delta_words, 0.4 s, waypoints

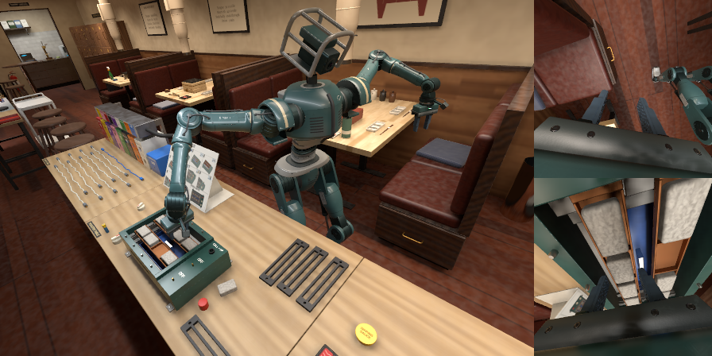R -413 701 756, -30 91 29, -70 0 -72, 52. L 723 574 1255, 0 100 1, -96 0 -29, 52. Base. Camera 814, -5 54 84, 100 9 0

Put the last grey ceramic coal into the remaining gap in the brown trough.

R right 30 up 30 near 30 tipnear 2 ccw 12 tipright 3 open 5 L down 1 tipnear 1 B500500500
